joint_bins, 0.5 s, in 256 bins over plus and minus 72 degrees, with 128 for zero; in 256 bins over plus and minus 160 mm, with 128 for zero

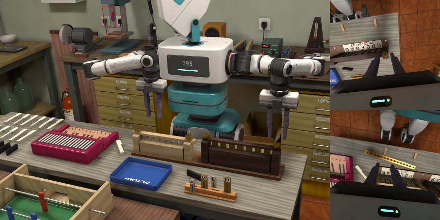R joints 92 33 -75 126 -79 103 94, 317 -104 138, 0 -2 -100, -1 100 -2, 41. L joints 111 76 -94 95 -83 106 -159, 418 456 173, 0 0 -100, -2 100 0, 40. Torso joints 310. Base. Camera 1779 690 906, -81 -41 -41, -42 91 -8

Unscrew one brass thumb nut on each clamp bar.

140 91 117 94 129 120 200 82 127 129 128 129 128 127 128 81 130 128 128 128
